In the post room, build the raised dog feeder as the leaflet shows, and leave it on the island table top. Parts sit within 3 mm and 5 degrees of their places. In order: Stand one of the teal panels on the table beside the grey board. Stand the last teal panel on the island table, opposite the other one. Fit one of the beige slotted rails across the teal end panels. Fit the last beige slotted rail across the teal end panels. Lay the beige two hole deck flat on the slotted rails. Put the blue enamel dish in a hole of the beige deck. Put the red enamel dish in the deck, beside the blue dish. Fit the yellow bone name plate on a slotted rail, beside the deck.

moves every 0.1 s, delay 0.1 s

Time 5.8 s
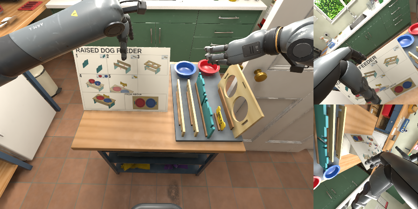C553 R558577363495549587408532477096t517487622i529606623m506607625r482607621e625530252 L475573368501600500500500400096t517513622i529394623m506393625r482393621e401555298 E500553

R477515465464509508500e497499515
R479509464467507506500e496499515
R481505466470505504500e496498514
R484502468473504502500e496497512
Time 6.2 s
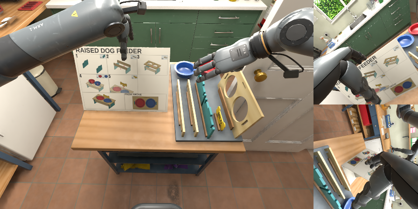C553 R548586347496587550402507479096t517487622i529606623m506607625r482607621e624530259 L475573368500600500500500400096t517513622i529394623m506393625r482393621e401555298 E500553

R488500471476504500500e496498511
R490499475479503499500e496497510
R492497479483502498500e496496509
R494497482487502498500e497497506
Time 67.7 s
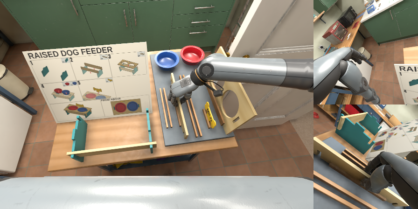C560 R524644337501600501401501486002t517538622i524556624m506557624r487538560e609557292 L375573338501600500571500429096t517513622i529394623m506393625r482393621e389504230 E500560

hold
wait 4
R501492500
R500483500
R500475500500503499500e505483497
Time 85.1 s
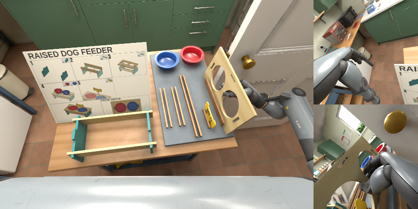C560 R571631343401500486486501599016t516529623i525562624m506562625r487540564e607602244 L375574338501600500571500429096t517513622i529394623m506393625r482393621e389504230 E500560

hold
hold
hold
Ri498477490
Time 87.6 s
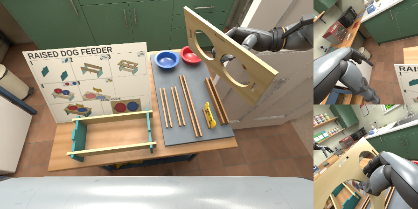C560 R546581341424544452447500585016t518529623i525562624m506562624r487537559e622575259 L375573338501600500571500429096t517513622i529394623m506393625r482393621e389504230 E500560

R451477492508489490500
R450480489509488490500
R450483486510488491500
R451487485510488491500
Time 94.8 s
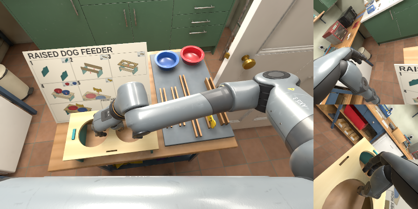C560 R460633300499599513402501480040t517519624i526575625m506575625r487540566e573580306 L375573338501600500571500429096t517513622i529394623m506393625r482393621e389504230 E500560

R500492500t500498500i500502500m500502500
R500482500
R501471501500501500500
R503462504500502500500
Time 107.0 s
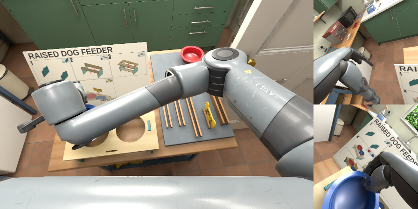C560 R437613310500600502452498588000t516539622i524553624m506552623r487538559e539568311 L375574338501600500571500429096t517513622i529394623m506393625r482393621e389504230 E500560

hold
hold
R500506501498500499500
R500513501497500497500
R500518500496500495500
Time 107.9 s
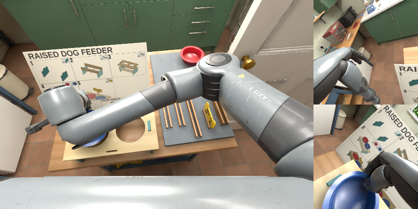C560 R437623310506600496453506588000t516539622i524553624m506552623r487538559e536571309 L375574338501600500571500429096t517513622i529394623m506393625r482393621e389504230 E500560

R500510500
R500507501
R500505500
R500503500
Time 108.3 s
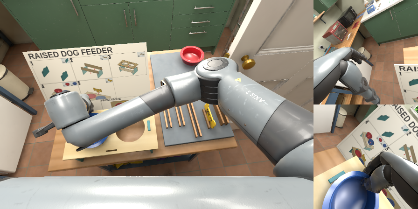C560 R437629311507600496453507588000t516539622i524553624m506552623r487538559e536573308 L375574338501600500571500429096t517513622i529394623m506393625r482393621e389504230 E500560

hold
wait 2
Rt507532483i499482491m500486492
Rt502512496i499494498m500495498
R500499501t500499500i500501500m500501500
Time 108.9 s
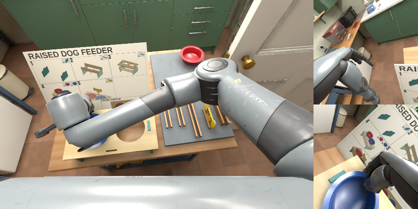C560 R437629310507600496453507588000t516539622i524553624m506552623r487538559e536573308 L375574338501600500571500429096t517513622i529394623m506393625r482393621e389504230 E500560

R500498501t500499500i500501500
Rt500499500i500502500m500502500
Rt500499500i500502500m500502500
R500499501t500496499i501506500m500507500r500500501
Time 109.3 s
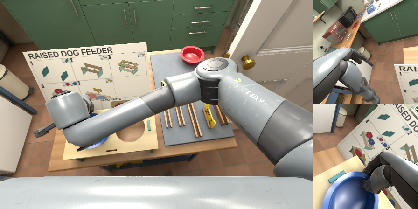C560 R437629311507600496453507588002t516536623i524555624m506553623r487538559e536573308 L375574338501600500571500429096t517513622i529394623m506393625r482393621e389504230 E500560

Rt501489500i501512500m500513501r500501504
Rt501486500i501515500m500517501r500502506
Rt501490501m500514501
Rm500507501r500502504
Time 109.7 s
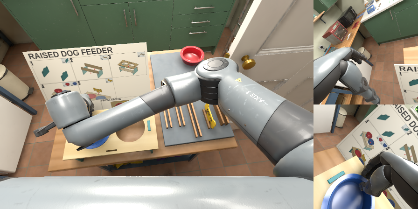C560 R437629311507600496453507588023t517527623i525566624m506566624r487538563e536573308 L375574338501600500571500429096t517513622i529394623m506393625r482393621e389504230 E500560

Rm500501500r500501502
Ri500500501
hold
R500499500t500497500i500503500m500502500
R500492500t500495500i501506500m500505500
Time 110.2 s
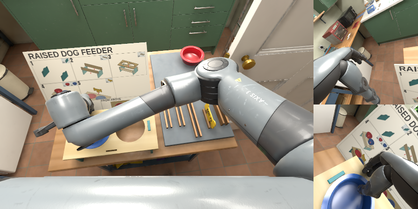C560 R437629311507600496453507588034t517522624i526572625m506572624r487540566e536573308 L375574338501600500571500429096t517513622i529394623m506393625r482393621e389504230 E500560

R500483500
R501476500i500502500
R505474501500501500500e505488506
R517479503501502501500
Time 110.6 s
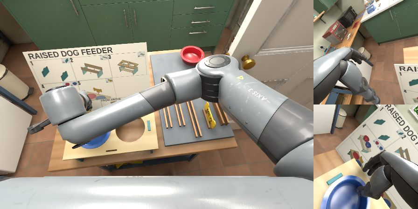C560 R437622311507600496453507588043t517517624i526577625m506577625r487540566e536571309 L375574338501600500571500429096t517513622i529394623m506393625r482393621e389504230 E500560

R531486507501503501500
R543494510500503500500
R551500512500503500500
R553505512501503500500e552501501
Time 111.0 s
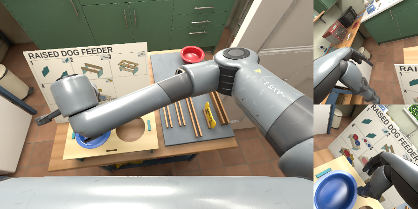C560 R449616314506600496456506590043t517517624i526577625m506577625r487540566e548569312 L375574338501600500571500429096t517513622i529394623m506393625r482393621e389504230 E500560

R553508512501504500500e553499497
R552510512500503500500e553499492
R552511512500503500500e553498488
R553512512500503500500
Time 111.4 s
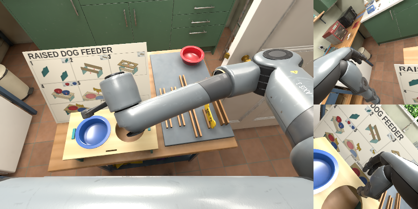C560 R471619319504600497460504592043t517517624i526577625m506577625r487540566e571569311 L375574338501600500571500429096t517513622i529394623m506393625r482393621e389504230 E500560

R552511514500503500500
R551510517500503499500
R550509520500504499500e543489476
R548508524500504500500e539484476
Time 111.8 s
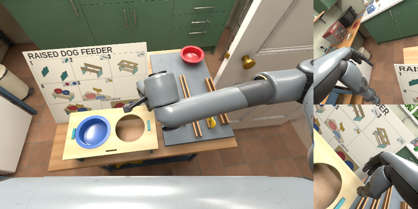C560 R494623326504600497464504593043t517517624i526577625m506577625r487540566e593568302 L375574338501600500571500429096t517513622i529394623m506393625r482393621e389504230 E500560

R546507527500503500500e533484476
R543506532501503500500e528485478
R541505536501504500500e520485483
R538503540500504500500
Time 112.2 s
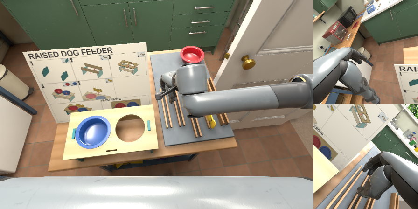C560 R514626337504600497469504595043t517517624i526577625m506577625r487540566e608561292 L375574338501600500571500429096t517513622i529394623m506393625r482393621e389504230 E500560

R534500543500504501500
R530498546501504501500
R526497548501503500500
R522496550501503500500e493493510
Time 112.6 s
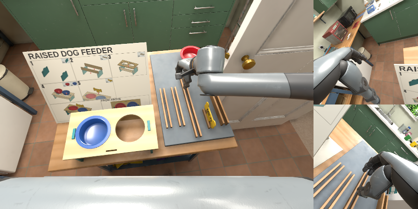C560 R529627356503600497475503597043t517517624i526577625m506577625r487540566e612556289 L375574338501600500571500429096t517513622i529394623m506393625r482393621e389504230 E500560

R519495551501504500500
R516494552501504500500
R514493553501504500500
R513494553501504500500
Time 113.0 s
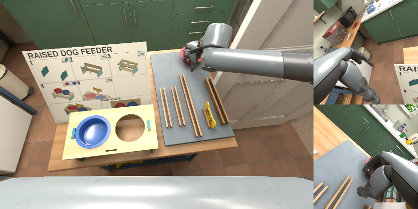C560 R538624378502600498480503598043t517517624i526577625m506577625r487540566e607554294 L375573338501600500571500429096t517513622i529394623m506393625r482393621e389504230 E500560

R513496553501505501500e474501522
R513499553501507501500e470503522
R513502553502509500500e464508523
R512509550502511500500e458513522
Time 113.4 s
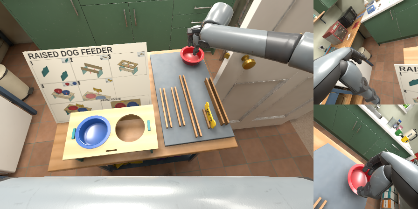C560 R544623401501600498487502599043t517517624i526577625m506577625r487540566e596555303 L375573338501600500571500429096t517513622i529394623m506393625r482393621e389504230 E500560

R511514545502514500500e452514521
R508519532501515500500
R504520519501515500500
R502517509502512500500
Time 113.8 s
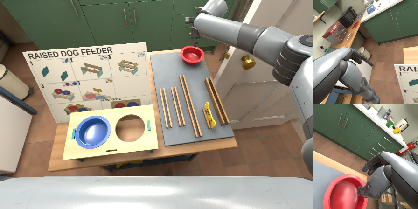C560 R548628420500600499506501600043t517517624i526577625m506577625r487540566e577561311 L375574337501600500571500429096t517513622i529394623m506393625r482393621e389504230 E500560

R501512503502508500500
R501507500
hold
hold
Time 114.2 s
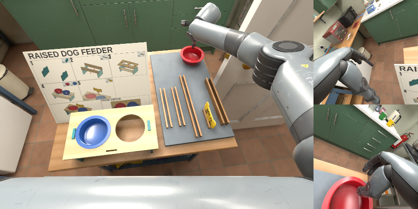C560 R549633422499600500518500598043t517517624i526577625m506577625r487540566e570565312 L375574338501600500571500429096t517513622i529394623m506393625r482393621e389504230 E500560

hold
R499505500t500504500i500497500m500497500
R499510500500500499500t500506500i500495500m500495500
R499515499m500495500
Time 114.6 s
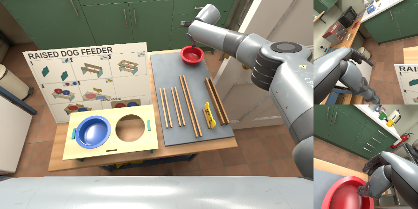C560 R549634422500600501518500598040t517519624i526575625m506576624r487540566e569565312 L375574338501600500571500429096t517513622i529394623m506393625r482393621e389504230 E500560

R499516500t500504500i500495500m500495500
R500514500t500504500i500495500m500495500
R500510500i500495500m500495500
R500505500t500504500i500495500m500495500
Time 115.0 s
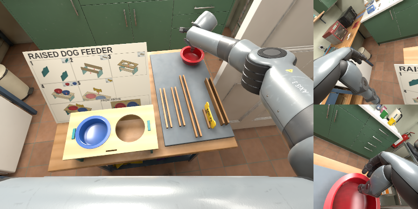C560 R549641422500600500518500598028t517524624i526569625m506569625r487540566e564569312 L375574338501600500571500429096t517513622i529394623m506393625r482393621e389504230 E500560

Rt500504500i500495500m500495500
Rt500504500i500495500m500495500
Rt500504500i500495500m500495500
R500500500t500504500i500495500m500495500
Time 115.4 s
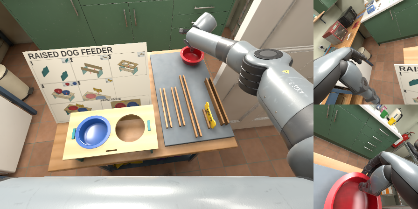C560 R549641422500600501518499598018t517528624i525563625m506563625r487540566e563570312 L375574338501600500571500429096t517513622i529394623m506393625r482393621e389504230 E500560

Rt500505500i500495500m500495500
Rt500505500i499495500m500495500
Rt500505500i499494500m500495500
Rt500505500i499494500m500494500
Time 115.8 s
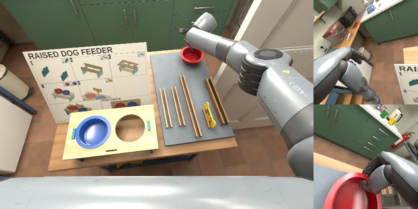C560 R549641422500600501518499598007t517533624i524557625m506557625r487540566e563570312 L375574338501600500571500429096t517513622i529394623m506393625r482393621e389504230 E500560

Rt501509497i500495498m500496498
Rt503527488i499487493m500489493r500500498
Rt506542476i498479488m500482487r500500497
Rt507542474i498476487m500481488
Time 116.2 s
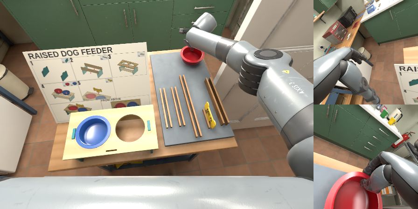C560 R549641422500600500518500598000t517539622i524555624m506553623r487540565e563570312 L375574338501600500571500429096t517513622i529394623m506393625r482393621e389504230 E500560

Rt508539476r500500497
Rt509538477r500497495
Rr500497496
hold
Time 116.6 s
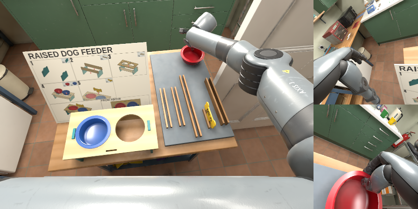C560 R549641422501600500518500598000t516540622i524554623m506553623r487539561e563569312 L375574338501600500571500429096t517513622i529394623m506393625r482393621e389504230 E500560

hold
hold
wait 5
R500493501
R500484501
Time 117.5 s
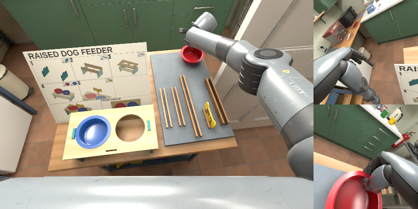C560 R549641422501600500518500598000t517540622i524554623m506553623r487537559e563569312 L375574338501600500571500429096t517513622i529394623m506393625r482393621e389504230 E500560

R500474500500498500500
R498467496500495500500
R494460486501491500500e543474495
R490458475500489500500
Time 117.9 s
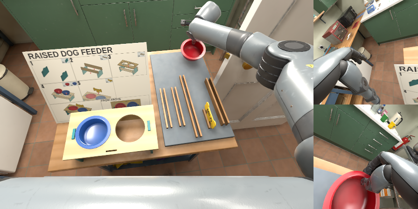C560 R548629421501600501513499599000t517540622i524553623m506553623r487537559e572564312 L375574338501600500571500429096t517513622i529394623m506393625r482393621e389504230 E500560

R486465463499489500500
R481474455500490501500
R479485451499491501500
R478492450499492500500e527491484
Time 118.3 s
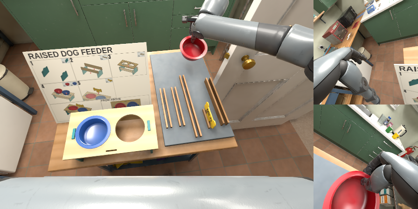C560 R541616405500600502498498600000t517540622i524553623m506553623r487537559e592555306 L375574338501600500571500429096t517513622i529394623m506393625r482393621e389504230 E500560

R478498449499494500500e522494485
R477501448499495500500e519497485
R475501450499495500500e514498488
R474500451499495500500e510501491
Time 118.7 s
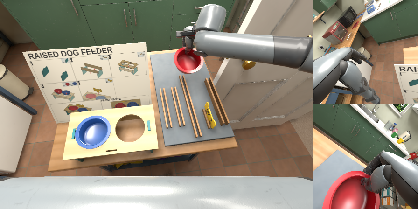C560 R532615383501600502489498599000t517540622i524553623m506553623r487537559e602552299 L375574338501600500571500429096t517513622i529394623m506393625r482393621e389504230 E500560

R472499452499495500500e505502495
R469498453498494500500e502502498
R467496455499494500500e498501502
R466495456499495500500e493503506
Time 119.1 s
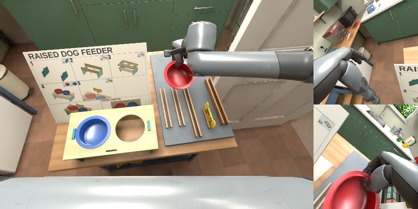C560 R519614362500600502481498598000t517540622i524553623m506553623r487537559e605553296 L375574338501600500571500429096t517513622i529394623m506393625r482393621e389504230 E500560

R464493459499495500500e488503510
R463493460499495500500e486503512
R461491462499495500500e481504515
R460490463499495500500e474504518
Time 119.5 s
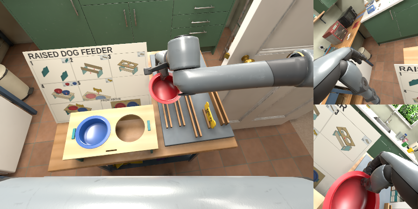C560 R504611344500600502474498597000t517540622i524553623m506553623r487537559e601554300 L375574338501600500571500429096t517513622i529394623m506393625r482393621e389504230 E500560

R459490464500495500500e470504519
R458491465500495500500e466505519
R458494465499495500500e463506518
R459498466499495500500e460506516
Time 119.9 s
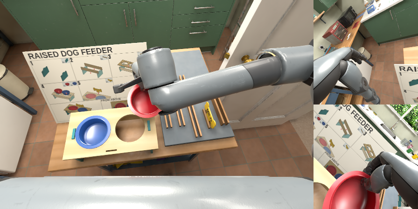C560 R485607329500600502467498594000t517540622i524553623m506553623r487537559e588556308 L375574338501600500571500429096t517513622i529394623m506393625r482393621e389504230 E500560

R464506470500495500500e462508512
R470512476500496500500e468509508
R482515485
R492514493
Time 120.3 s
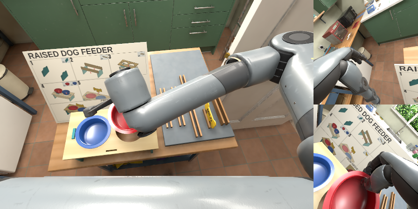C560 R471610317500600502461498592000t517540622i524553623m506553623r487537559e572559313 L375574338501600500571500429096t517513622i529394623m506393625r482393621e389504230 E500560

R499509498
hold
hold
hold
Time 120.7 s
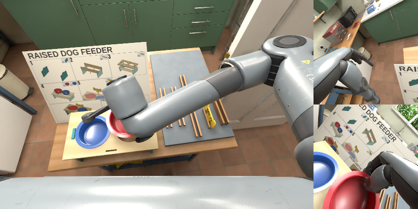C560 R470614316500600502461498592000t517540622i524553623m506553623r487537559e569562313 L375573338501600500571500429096t517513622i529394623m506393625r482393621e389504230 E500560

R500506499498500499500
R500513499497500498500
R500519499497500496500
R501521499497500496500
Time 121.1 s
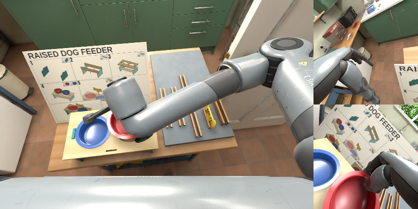C560 R470617316502600499461502592000t517540622i524553623m506553623r487537559e569563313 L375573338501600500571500429096t517513622i529394623m506393625r482393621e389504230 E500560

R500520499
R500519500499500499500
R500515500e498504499
R500510500e498500500
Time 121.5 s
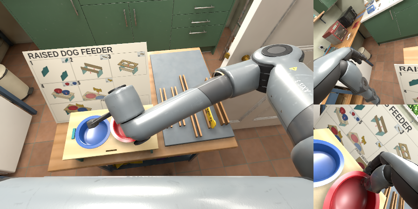C560 R470626315505600496461506592000t517540622i524552623m506553623r487537559e568567312 L375573338501600500571500429096t517513622i529394623m506393625r482393621e389504230 E500560

R500507500e499502499
R500506500e500503499
hold
hold
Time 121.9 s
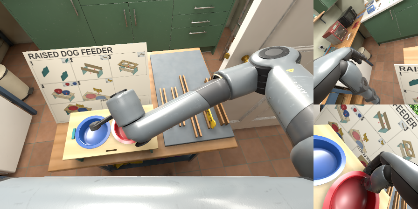C560 R470630315505600497461505592000t517540622i524552623m506553623r487537559e567568312 L375574338501600500571500429096t517513622i529394623m506393625r482393621e389504230 E500560

hold
hold
Rt506531484i499484492m500486492
R500500501t502511496i500494498m500495498
R500499501t500499500i500501500m500501500
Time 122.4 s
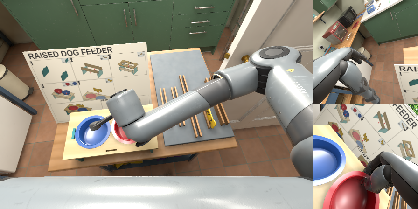C560 R470629315505600497461505592000t517539622i524552623m506553623r487537559e567568312 L375574338501600500571500429096t517513622i529394623m506393625r482393621e389504230 E500560

Rt500499500
R500499501t500499500i500502500m500502500
R499499502t500499500i500502500m500503500
Rt500495499i501506500m500507500r500500501
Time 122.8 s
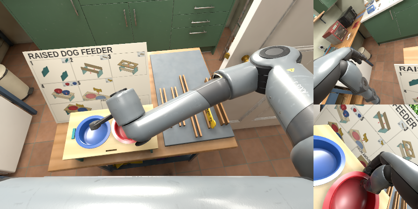C560 R470629316505600496461506592002t517536623i524555623m506555623r487537559e567568312 L375574338501600500571500429096t517513622i529394623m506393625r482393621e389504230 E500560

R500499500t500488500i501513501m500513501r500501504
Rt500484500i501516501m500514501
Rt500490501m500512501r500502504
Rm500506501r500502504
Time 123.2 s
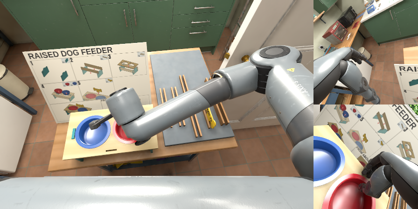C560 R470629316505600496461505592029t517523623i525568624m506569624r487538563e567568312 L375574338501600500571500429096t517513622i529394623m506393625r482393621e389504230 E500560

Ri500504500m500502500
hold
Ri500502501m500499500
R500499500t500501500i500500501m500499500r500500501
R500492500t501504500m500498500
